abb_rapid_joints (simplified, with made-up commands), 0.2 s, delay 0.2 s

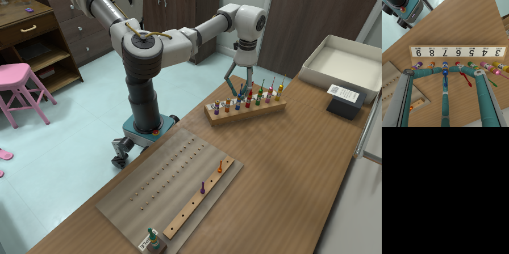R joints 71 29 -82 103 70 -93 59, 569 -57 125, 4 -3 -100, 97 24 3, 22, tips 0 -17 199, 15 8 199, -15 9 199. Torso joints 396. Base. Camera 724 -790 724, -31 60 -74, 89 45 -1
MoveAbsJ [71.5,28.6,-82.3,103.2,70.3,-93.0,59.4], v10, fine, tool0;
g_MoveTo 21.8;
Set_thumb [0.0,-16.8,198.5];
Set_index [15.5,8.4,199.2];
Set_middle [-15.1,8.9,199.0];
Set_torso [396.1];
Set_base [0.0,0.0,0.0];

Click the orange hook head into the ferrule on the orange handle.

MoveAbsJ [72.7,28.8,-81.3,104.1,71.7,-94.5,59.8], v60, fine, tool0;
g_MoveTo 23.5;
Set_thumb [0.0,-17.5,199.0];
Set_index [16.0,8.4,199.1];
Set_middle [-15.4,9.2,199.0];
Set_base [-0.2,0.0,0.0];
